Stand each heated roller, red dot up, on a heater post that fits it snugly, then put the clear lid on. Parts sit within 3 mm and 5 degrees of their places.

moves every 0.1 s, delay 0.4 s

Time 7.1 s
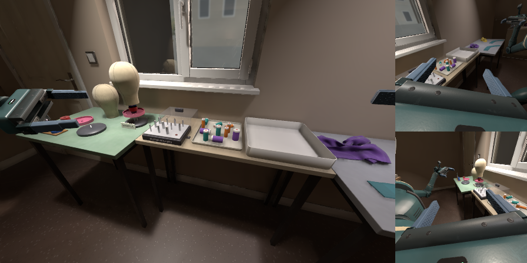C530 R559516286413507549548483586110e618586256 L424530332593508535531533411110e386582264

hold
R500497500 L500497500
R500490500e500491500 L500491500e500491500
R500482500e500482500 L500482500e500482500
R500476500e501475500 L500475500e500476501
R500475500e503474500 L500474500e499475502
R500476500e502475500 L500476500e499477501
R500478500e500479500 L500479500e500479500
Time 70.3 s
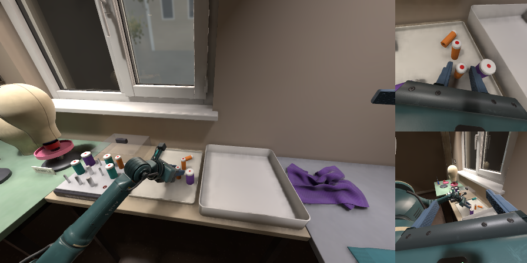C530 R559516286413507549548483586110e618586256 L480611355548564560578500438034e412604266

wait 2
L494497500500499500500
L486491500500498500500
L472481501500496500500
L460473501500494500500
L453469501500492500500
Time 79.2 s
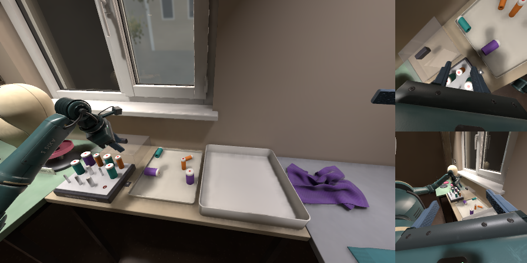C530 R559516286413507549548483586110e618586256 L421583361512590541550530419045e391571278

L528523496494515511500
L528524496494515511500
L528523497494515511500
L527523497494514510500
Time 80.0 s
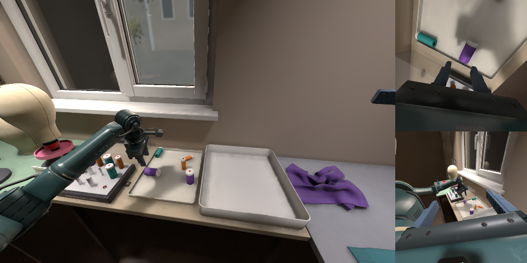C530 R559516286413507549548483586110e618586256 L444600358496597523501523403045e404571288

hold
L501500500500500500500
hold
L500500500
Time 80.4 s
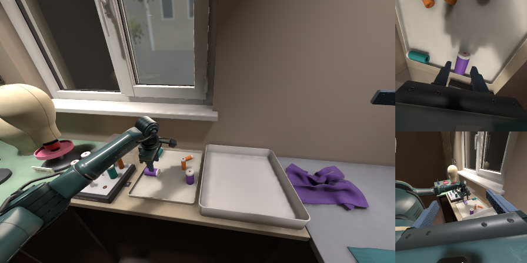C530 R559516286413507549548483586110e618586256 L451607357489598518485516402045e411572291

L499502500
L499506500
L499514501
L498521502
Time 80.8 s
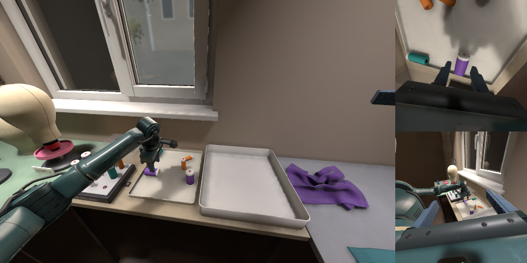C530 R559516286413507549548483586110e618586256 L452607357489598518485516403045e412572291

L498525503
L498524503
L499518501
L500510501
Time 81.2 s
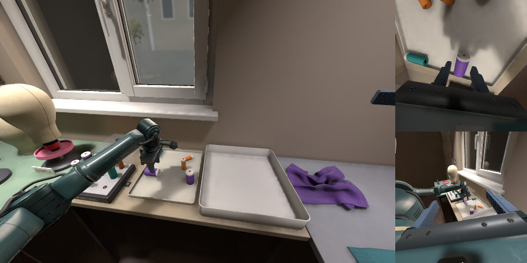C530 R559516286413507549548483586110e618586256 L452610357489598518485516403045e411573291

hold
hold
hold
L500500500500500500460
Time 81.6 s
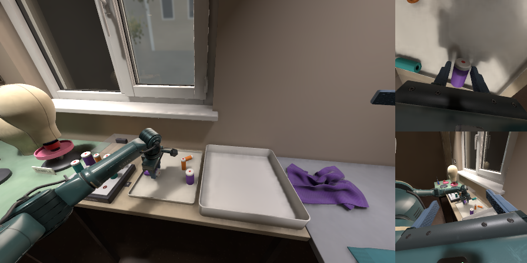C530 R559516286413507549548483586110e618586256 L451619358489598518485516403045e412577289

L500500500500500500460
L500500500500500500460
hold
hold
L500500500500500500464
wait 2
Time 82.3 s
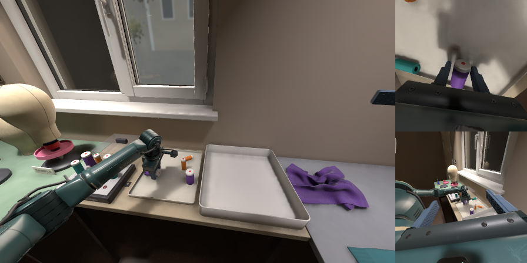C530 R559516286413507549548483586110e618586256 L451620358489598518485516403045e412577289

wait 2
L498495499501499498500
L496487498502498495500
L491473496504496491500
L487461494505494487500e476498488
L484453493506493484500
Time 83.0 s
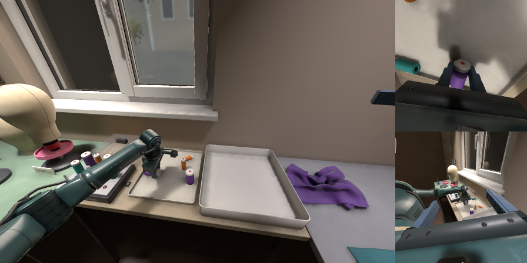C530 R559516286413507549548483586110e618586256 L451620358489598518485516403035e412577289

L483452493506493483500
L483452493507492484500
L483455493508492484500
L483465493508492484500
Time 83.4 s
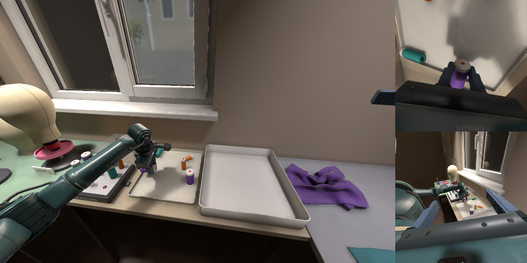C530 R559516286413507549548483586110e618586256 L448610357499597523492523403035e405576286

L482476493508493484500
L482487494508493484500
L481494494508492485500e483515468
L480498493509492485500e485517466
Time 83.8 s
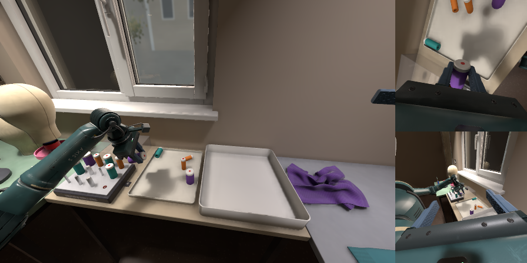C530 R559516286413507549548483586110e618586256 L441590354519592534509532406035e394574279

L480498493509491485500e485515463
L479498493509491485500
L479497493509491486500
L478498493509491486500
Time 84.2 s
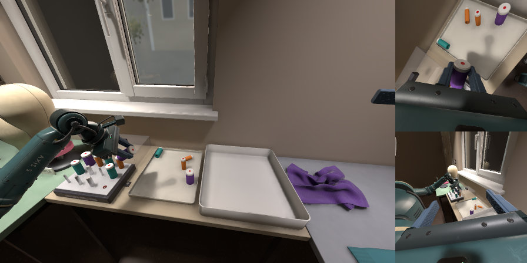C530 R559516286413507549548483586110e618586256 L433583351534581547528539412035e386577268

L477497493509490486500
L476497492508490487500
L476497492508489487500
L476498492507489487500
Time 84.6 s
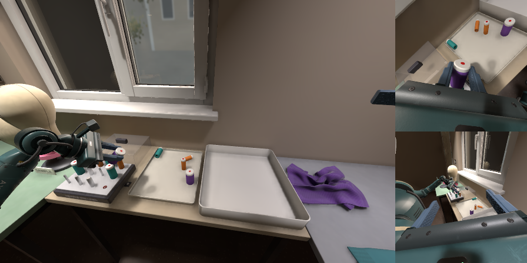C530 R559516286413507549548483586110e618586256 L425582348543566561547541422035e380583252

L476499492507489488500
L476500492506489488500
L475500492506488488500
L475501491505488488500
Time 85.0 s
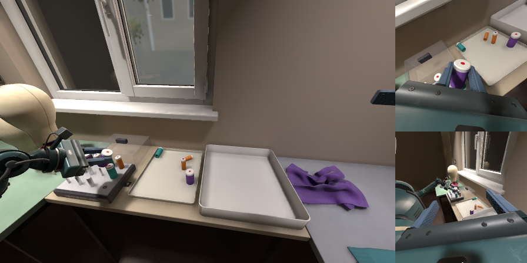C530 R559516286413507549548483586110e618586256 L415581345545549575566539435035e378587237

L475501491505488489500
L475501491504489489500
L475501491504489489500e517516486
L474501491503488488500e517516488
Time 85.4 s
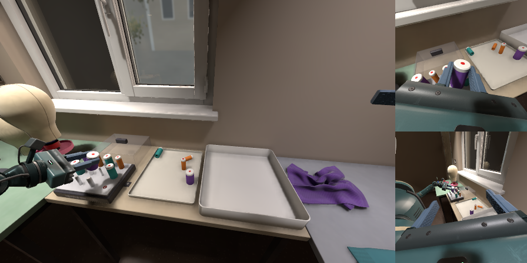C530 R559516286413507549548483586110e618586256 L405581342539534586581531451035e381593226

L474502491503488488500
L475502491503489489500
L478502491502491489500
L484501494501493492500
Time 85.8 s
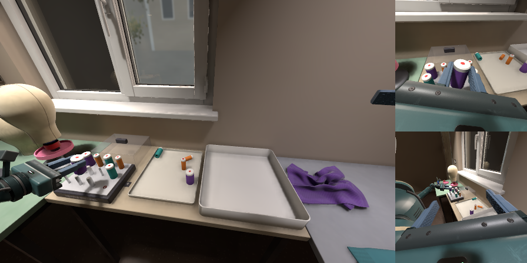C530 R559516286413507549548483586110e618586256 L394581338529523593592519467035e387599219

L491500497501496495500
L496500499
hold
hold
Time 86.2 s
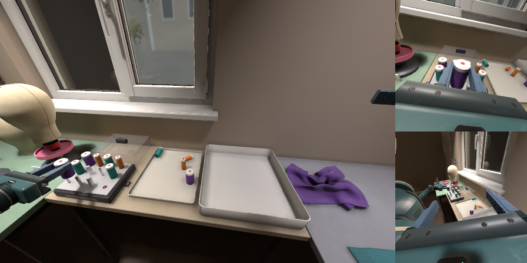C530 R559516286413507549548483586110e618586256 L384581334517515597598504482035e392604214

hold
L502500508
L503500518
L504501529
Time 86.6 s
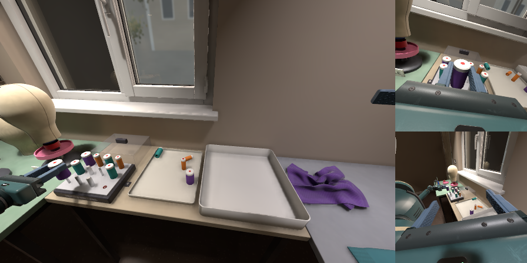C530 R559516286413507549548483586110e618586256 L381581333514514598599500486035e394604214

L505502534500500501500
L506505534
L505508530
L504512521
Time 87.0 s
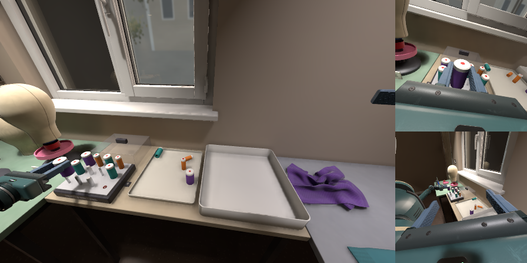C530 R559516286413507549548483586110e618586256 L382582338514514598599500485035e393604217

L502514511
L501515504
L500515501
L500517500
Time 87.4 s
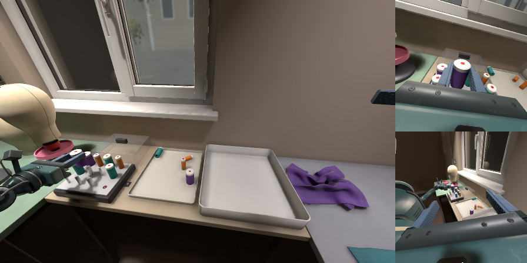C530 R559516286413507549548483586110e618586256 L384584351514514598599501485035e392604229

L500519500
L501523500499500500500
L501526500
L501525501
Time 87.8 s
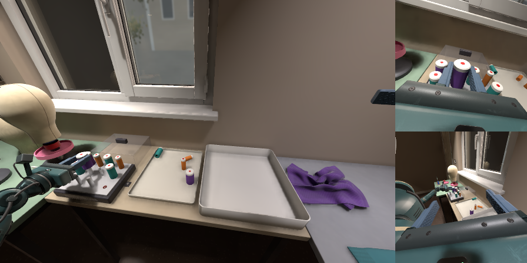C530 R559516286413507549548483586110e618586256 L385590353514514598599501485035e394605230

L501521501
L501515501
hold
L501506500
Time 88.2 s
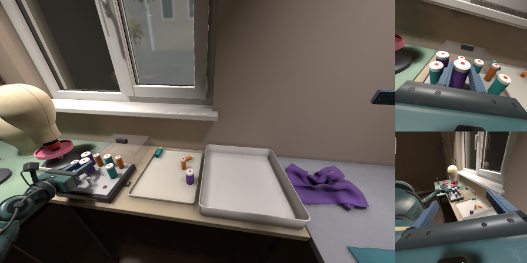C530 R559516286413507549548483586110e618586256 L384598353514514598599501486035e395607229

L501503500499500500510
L501502500499500500507
hold
hold
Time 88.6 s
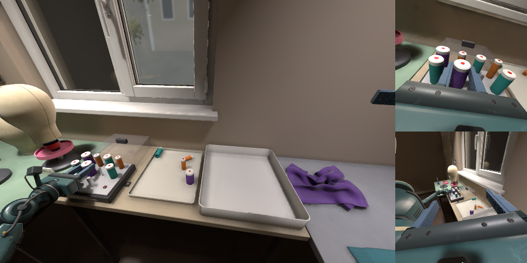C529 R559516286413507549548483586110e618586256 L384601353514513598599501486035e397608229

hold
hold
L500494500
L500488500
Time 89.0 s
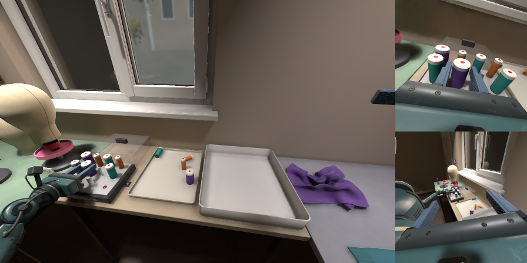C530 R559516286413507549548483586110e618586256 L385601353514514598599501486042e397608228

L500477500
L502470500
L509474501499501501500
L520485503497503501497e500499508
L535496506494506502500e504502512
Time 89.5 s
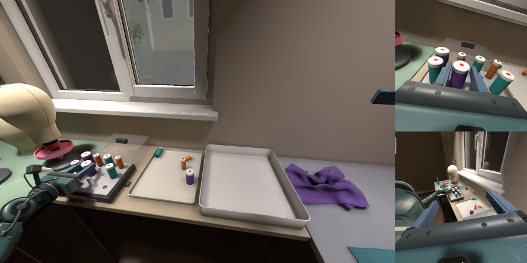C530 R559516286413507549548483586110e618586256 L385599353514514598599501486042e396607228

L547500508493507503500
L554502508492508503500
L556502508492508503500
L556502508491509503500
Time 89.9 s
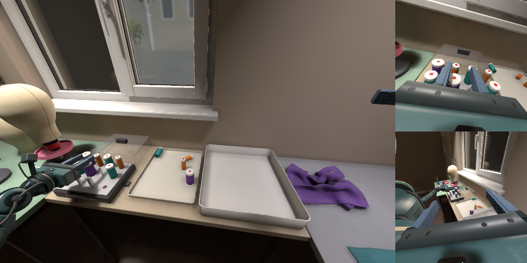C530 R559516286413507549548483586110e618586256 L389589354515516597599502484039e394605231

L556503508491509504500
L555502508491509504500
L555503507491509503500
L554504507492508503500
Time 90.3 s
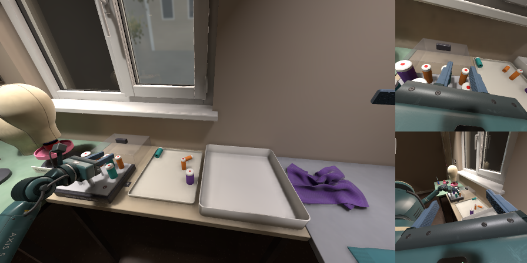C530 R559516286413507549548483586110e618586256 L410590357525527593596504474039e397607238

L554506507492508503500
L555508507491509503500e523498531
L555509507491509503500
L554510507492509503500
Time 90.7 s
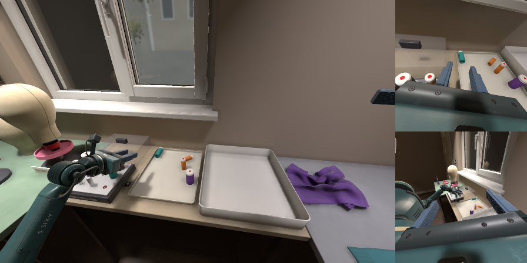C530 R559516286413507549548483586110e618586256 L433591360534540585592504461039e401606250

L553510506492508504500
L551510506492508503500
L547508506492507503500
L533506504494505502500
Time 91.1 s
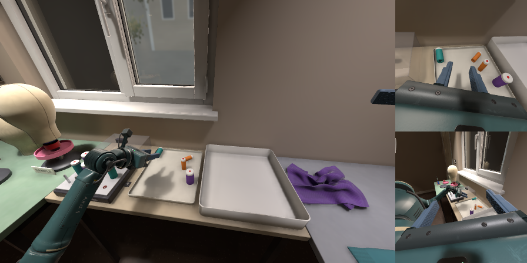C530 R559516286413507549548483586110e618586256 L455594363542552575586503450039e410605262

L519503502497503501500e514497509
L508502500
L502500500
L500500500
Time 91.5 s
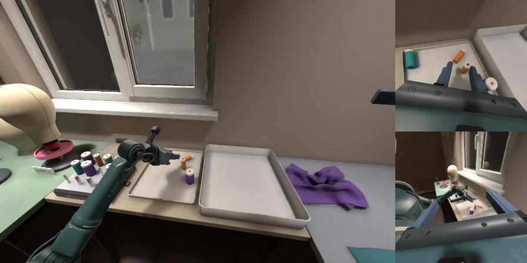C530 R559516286413507549548483586110e618586256 L476598365546562563580501440039e420601273

hold
hold
L500502500
L501506501
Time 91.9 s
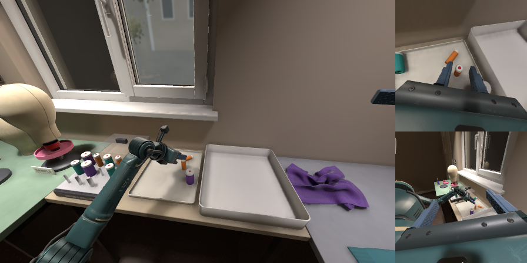C530 R559516286413507549548483586110e618586256 L482599366547564560579500438039e424601276

L503514504
L505521506
L505525506
L504524505
L503517504
L502509503
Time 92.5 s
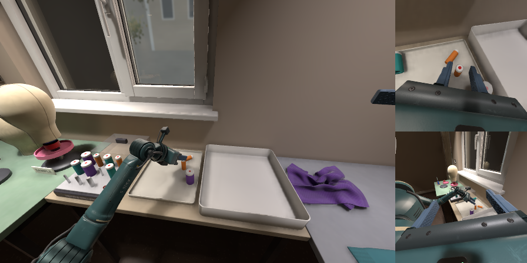C530 R559516286413507549548483586110e618586256 L482601366547564560579500438039e424601275

hold
hold
L500500500500500500461
hold
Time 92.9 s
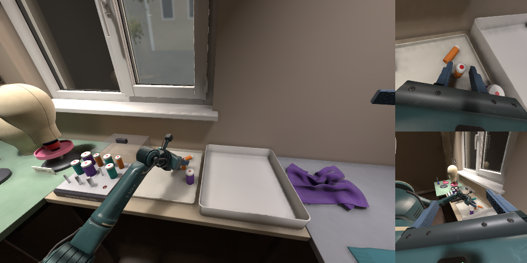C530 R559516286413507549548483586110e618586256 L484611369547564560579500438039e426603274

hold
hold
hold
hold
